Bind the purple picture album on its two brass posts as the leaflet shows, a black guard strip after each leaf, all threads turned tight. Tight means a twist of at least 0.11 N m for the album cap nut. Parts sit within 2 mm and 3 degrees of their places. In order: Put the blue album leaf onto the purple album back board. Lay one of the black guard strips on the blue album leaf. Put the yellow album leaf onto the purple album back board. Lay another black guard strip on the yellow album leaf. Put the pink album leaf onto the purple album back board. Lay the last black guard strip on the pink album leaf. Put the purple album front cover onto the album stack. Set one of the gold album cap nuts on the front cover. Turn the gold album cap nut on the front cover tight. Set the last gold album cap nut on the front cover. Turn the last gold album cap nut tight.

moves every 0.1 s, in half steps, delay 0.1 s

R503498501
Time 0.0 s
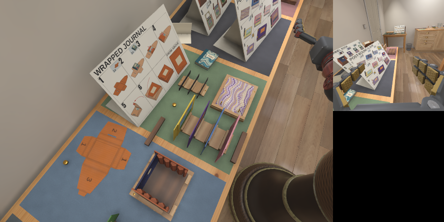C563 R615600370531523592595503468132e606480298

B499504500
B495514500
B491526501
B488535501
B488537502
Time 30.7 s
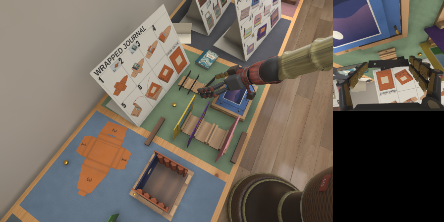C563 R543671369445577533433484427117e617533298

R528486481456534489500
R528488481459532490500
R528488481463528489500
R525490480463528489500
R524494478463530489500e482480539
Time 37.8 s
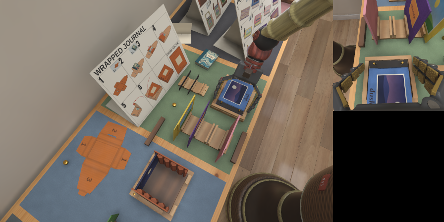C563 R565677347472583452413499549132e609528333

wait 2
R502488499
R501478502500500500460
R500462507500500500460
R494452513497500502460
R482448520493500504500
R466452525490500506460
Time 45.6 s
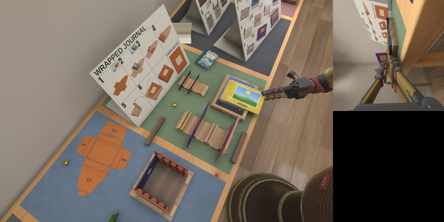C563 R605679361402501481501600499008e671577351

hold
hold
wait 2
R509496499
R519496500
R535494504501500497500
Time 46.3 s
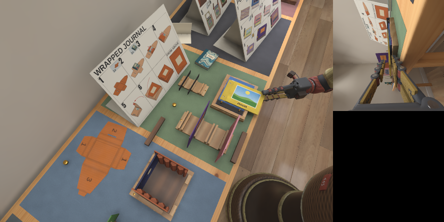C563 R605679361402501481501600499020e671577351

R545488505505498492500
R543470505513492483500
R527454502521484473540
R501444502527478463540
R477446497530476456540
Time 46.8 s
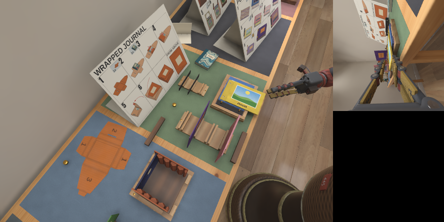C563 R614675363403512477511599507020e677565351

R450454495532474453540
R433462494534474452540
R424470494535474453540
R424472497533474454540
R425476496533474454540
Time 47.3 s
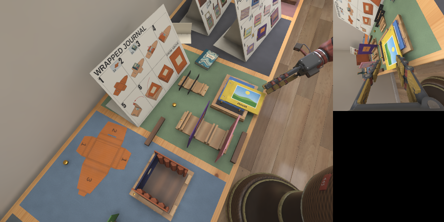C563 R602665362423555469543582539050e656529344

R427480500533474454540
R433494498532476453540
R442508500532476453540
R449520501533476454540
R451524504531476455537
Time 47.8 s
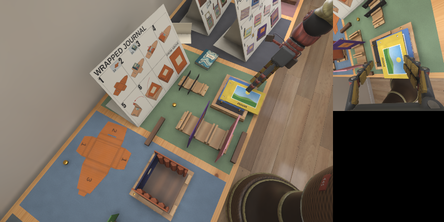C563 R584663362459588476557545569095e629510330

R453526503531476455500
R455524504531478458500
R465518500524482469500
R478510499515488479500
R493504500
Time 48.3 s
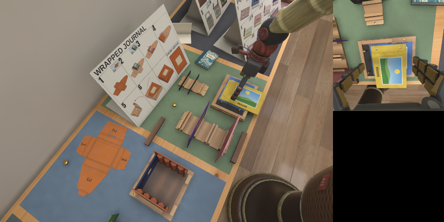C563 R572669364495600497551505586132e606510320

R500500500504498495500
R504498500502500499500
hold
hold
hold
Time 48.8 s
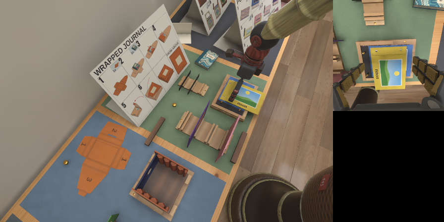C563 R571670364500600500549500587131e603511319

hold
R503498498
hold
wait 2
R499506498
R500518500
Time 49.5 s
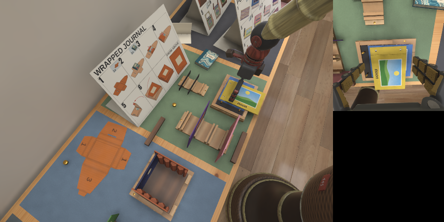C563 R571671364500600500549500587132e603511319

R500532500499500498500
R500534500
R499528498502500499500
R501514497
R502506496
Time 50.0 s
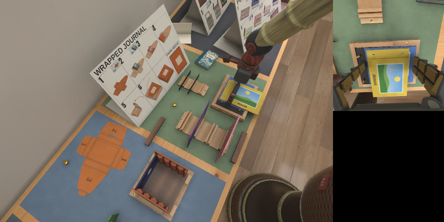C563 R571678365501600500549499587132e601517322

R502500496500500500478
R502500499
hold
hold
hold
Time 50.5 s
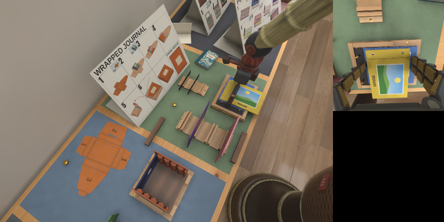C563 R571679365501600500549499587126e601518322

R501496497
hold
hold
R501500497502500499492
hold
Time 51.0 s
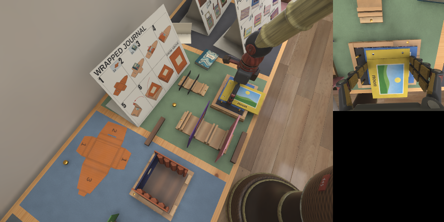C563 R571679365501600500549499587117e601518322

hold
R501492497
R501482497
R501466497500496500500
R500456496500492500500
R500458493500480500500
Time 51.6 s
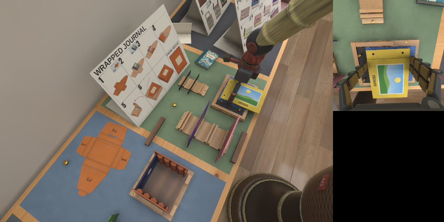C563 R571675364501600501547499588117e601516321

R498470489500466500500
R496484486498454501500
R495490484498444501500
R496494481500440500500
R498494480500440500500
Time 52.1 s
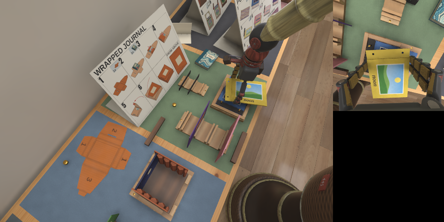C563 R570670362500600501512499599117e602511318

R496494481500442500500
R495494484500440500500
R497498483500440500500
R499500482499440498500
R498502480497440499500
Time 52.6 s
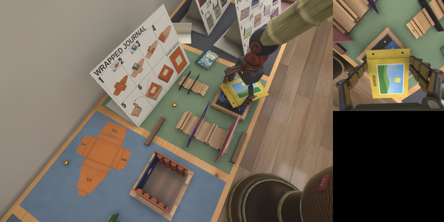C563 R569670358500600501461499592117e601510316

R496502481498440501500
R496502481500440500500
R497502483500444500500
R497504488500454500500
R499506491500466500500
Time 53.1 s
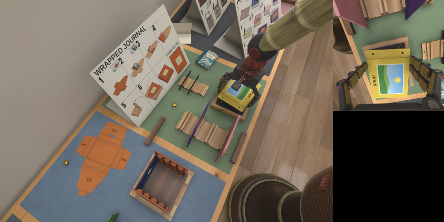C563 R568672354500600500420500560117e600510314

R500506493500482500500
R501504497501492502500
R502502499
R503498498500500500500
hold
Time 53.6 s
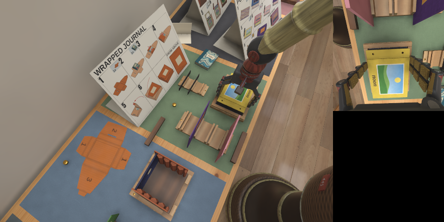C563 R568674353500600500413499550117e599511315

hold
hold
R500498500
hold
R502500499
R502504499
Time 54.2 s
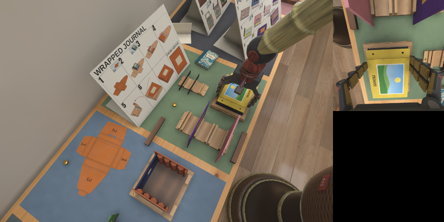C563 R568674353500600500413500550117e599511315

R502508499
R502508499
R502508499
R502508499
R501508497
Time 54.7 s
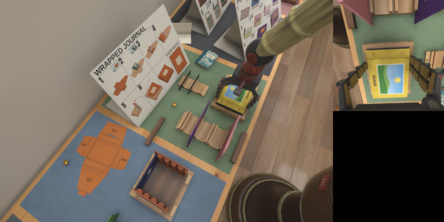C563 R568677353500600500413500550117e598513316

R501508497
R502506499
hold
hold
hold
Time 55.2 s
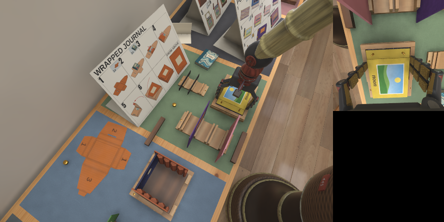C563 R568679353500600500413500550117e598515317

hold
hold
R499496498
hold
hold
R502496499
hold
hold
R502496499500500500515
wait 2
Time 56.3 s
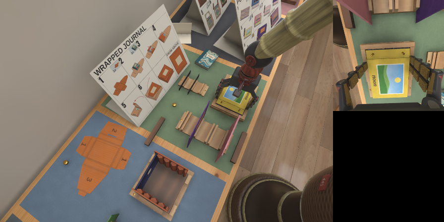C563 R568679353500600500413500550117e598515317

hold
hold
hold
hold
hold
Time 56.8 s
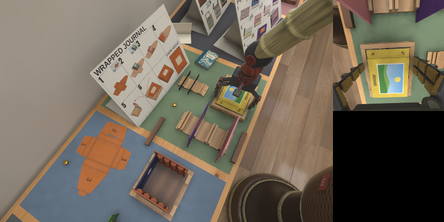C563 R568678353500600500413500550132e598515317

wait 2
R501488497
R501476497501498502500
R498462501502496503500
R495454503505490504500
R486458508511478510500
R478470513517466516500
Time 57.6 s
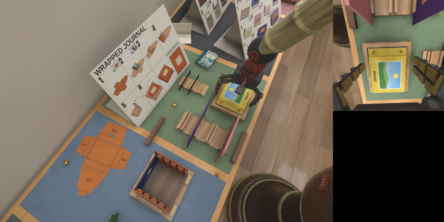C563 R567673354498600502412498547132e600510314

R476484514518464517500
R478488513517468516500
R481492511513470513500
R481492511513470513500
R481492511514470515500
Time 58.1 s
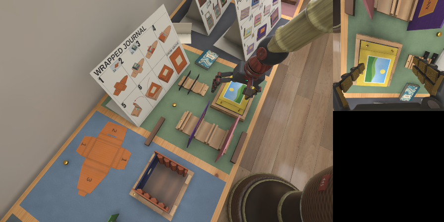C563 R561668357483598512404481520132e602506312

R483492510515472514500
R483490510515472514500
R480494510517466516500
R477494512519462519500
R475494513521458520500e537552476
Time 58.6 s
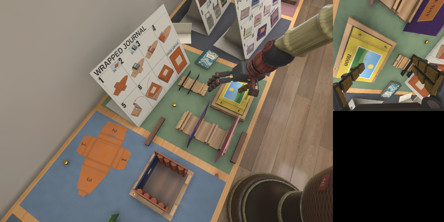C563 R556667361468593518405469491132e612513304

R470496516525456518500
R464504522533454515500
R457508526541456510500
R456512524546458507500
R454514525549460503500
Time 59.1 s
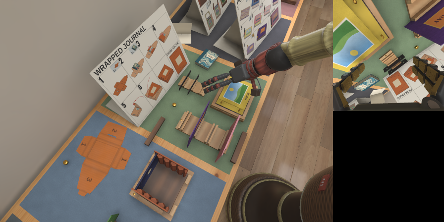C563 R547667366448582523422465449132e621529296

R456518524550462502500e495572491
R457518526550464502500
R460518527548466502500
R471514518536474502500e484546512
R482504509523484503500e488526514
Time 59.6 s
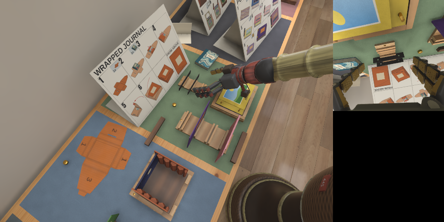C563 R536672373437569536445492417132e621546292

hold
R499500498
hold
hold
hold
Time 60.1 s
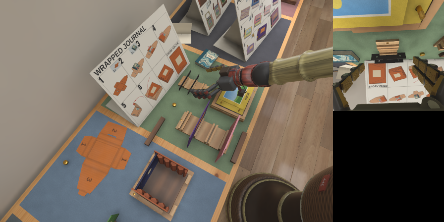C563 R533673375433564538451500413132e620548294

R501496497502498499500
R499498498
R494506501
R489518504e479518520
R485526509e473522528
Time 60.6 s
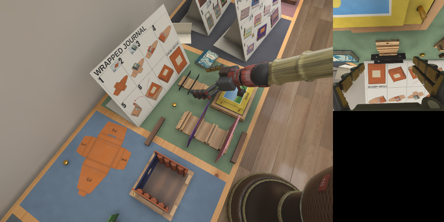C563 R532674375433564537451500413132e619549294

R483528510e472520531
R490522506e477520523
R494510501e486512515
Re489508509
R499498498500500500478
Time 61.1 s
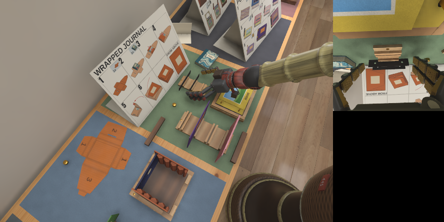C563 R529680377433565537451500413132e615553299

R500498500
R500500500
hold
hold
hold
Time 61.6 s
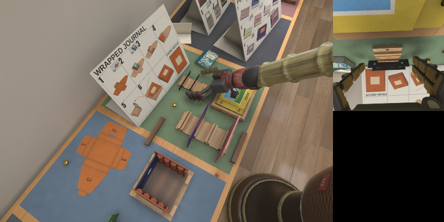C563 R528681377433565537451500413129e614553300

hold
hold
hold
R502488499500500500492
R502480499
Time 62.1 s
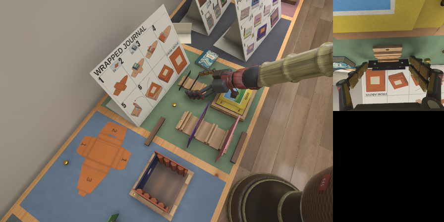C563 R528680377433565537451500413117e614553300

R505466497497504499500
R509460492490508499500
R520462486478518495500
R531472481466528490500
R539478476458534488500
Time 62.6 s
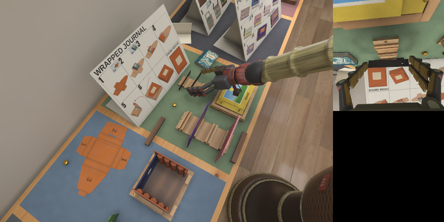C563 R530674376436568537446495416117e614544299

R541482475452536487500
R541484475452536487500
R539486476455534487500
R538488474458532488500
R537488476461530489500e476456542
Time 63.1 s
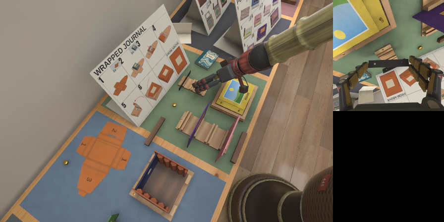C563 R540670371454585524423474442117e606521310

R536490474461530489500
R538492470461534489500
R539498465456536489500
R538504463455536487500
R539506460451538485500
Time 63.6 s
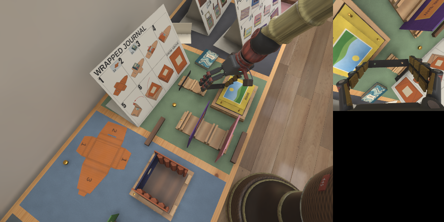C563 R548668365466594505408468476117e603512318

R539504460450538486500
R536504459451538488500
R535502460451538488500
R536502459451538488500
R535502460453538488500
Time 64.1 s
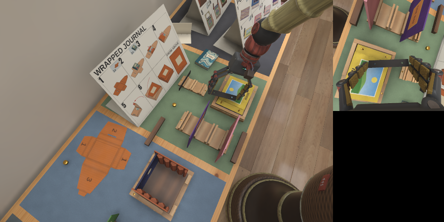C563 R557669355473593475404478520117e606516325

R532504464456536489500
R523508472467526492500
R514512480478516495500
R507512489489508497500
R503510493
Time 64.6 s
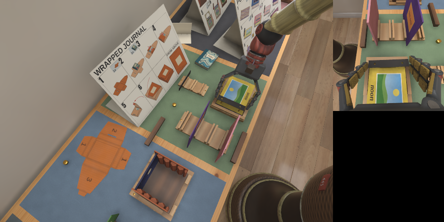C563 R564671348472584453412498548117e610524332

hold
hold
hold
hold
R501498497
R501502497
